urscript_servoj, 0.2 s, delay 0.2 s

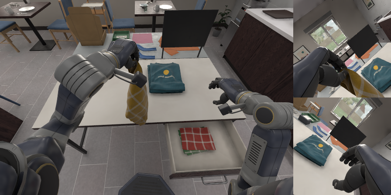R joints 64 24 -45 128 35 -82 -5, 469 -248 1152, 40 6 -91, 90 15 40, 52, tips 15 13 124, 21 80 126, 4 80 125, -13 81 122, -27 83 109. L joints 23 58 -44 131 18 -99 36, 475 90 1292, 56 -13 -82, -80 18 -58, 0, tips 16 -44 122, 21 -57 125, 5 -55 125, -12 -51 122, -28 -53 109. Torso joints 706. Base. Head 5 52. Camera 109 14 1560, 61 5 -79, 9 -100 0
servoj([1.1091, 0.4189, -0.7804, 2.2427, 0.6140, -1.4304, -0.0850]) # right
rq_move(118) # right
set_thumb([0.015, 0.013, 0.124]) # right
set_index([0.021, 0.080, 0.126]) # right
set_middle([0.004, 0.080, 0.125]) # right
set_ring([-0.013, 0.081, 0.122]) # right
set_little([-0.027, 0.083, 0.109]) # right
servoj([0.4012, 1.0077, -0.7621, 2.2884, 0.3065, -1.7344, 0.6250]) # left
rq_move(255) # left
set_thumb([0.016, -0.044, 0.122]) # left
set_index([0.021, -0.057, 0.125]) # left
set_middle([0.005, -0.055, 0.125]) # left
set_ring([-0.012, -0.051, 0.122]) # left
set_little([-0.028, -0.053, 0.109]) # left
set_torso([0.706])
set_base([0.000, 0.000, 0.0000])
set_head([0.0877, 0.9065])

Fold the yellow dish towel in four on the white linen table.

servoj([1.0973, 0.4245, -0.7855, 2.2399, 0.6016, -1.4286, -0.0729]) # right
rq_move(117) # right
set_index([0.021, 0.081, 0.126]) # right
set_middle([0.004, 0.081, 0.125]) # right
set_little([-0.027, 0.084, 0.109]) # right
servoj([0.4135, 0.9994, -0.7577, 2.2854, 0.3141, -1.7221, 0.6155]) # left
set_thumb([0.018, -0.057, 0.116]) # left
set_index([0.020, -0.045, 0.121]) # left
set_middle([0.005, -0.051, 0.123]) # left
set_ring([-0.012, -0.052, 0.122]) # left
set_base([0.006, 0.016, 0.0052])
set_head([0.0864, 0.9066])
